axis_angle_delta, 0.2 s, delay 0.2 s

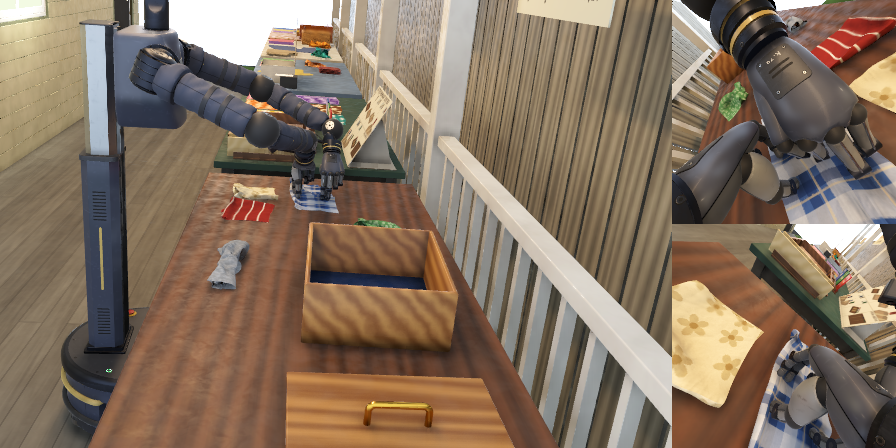R 491 42 15, 3 -1 -100, 3 100 -1, 36, tips 15 21 124, 24 73 125, 6 72 125, -10 40 66, -21 39 59. L 581 37 16, -2 0 -100, 3 100 0, 37, tips 15 -21 125, 24 -73 125, 6 -72 125, -10 -40 66, -21 -39 59. Base. Camera 325 -2143 686, 13 93 -33, 99 -11 8

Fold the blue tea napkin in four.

right position: 0.1 -0.1 -0.3; rotation: -0.96 0.27 -0.09 0.3; gripper: 2.4; thumb: 0.0 0.5 0.0; index: 0.0 -0.5 0.0; middle: 0.0 -0.8 0.0; ring: 0.0 0.0 0.0; little: 0.0 0.0 0.0
left position: 0.0 0.2 -0.5; rotation: 0.55 0.83 -0.02 0.3; gripper: 2.2; thumb: 0.0 -0.8 0.0; index: 0.0 0.7 0.0; middle: 0.0 0.8 0.0; ring: 0.0 0.0 0.0; little: 0.0 0.0 -0.1
base: 0.0 0.0 0.0
